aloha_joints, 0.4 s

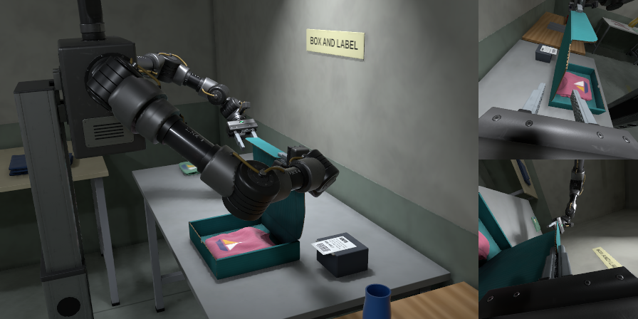R joints 43 38 -51 81 -45 45 -50, 537 -110 338, -2 100 0, 9 0 100, 3. L joints 79 49 -110 79 -19 47 50, 566 238 280, 1 -87 -50, -100 -1 1, 50. Torso joints 933. Base. Camera -38 -1381 781, 31 90 -30, 94 -34 -4
[1.382, 0.854, -1.929, 1.377, -0.339, 0.814, 0.868, 0.45, 0.753, 0.656, -0.891, 1.417, -0.788, 0.786, -0.877, 0.03, 0.933, 0.000, 0.000, 0.000]

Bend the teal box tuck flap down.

[1.382, 0.853, -1.929, 1.374, -0.338, 0.816, 0.868, 0.45, 0.778, 0.668, -0.974, 1.403, -0.713, 0.813, -1.158, 0.04, 0.933, 0.000, 0.000, 0.000]
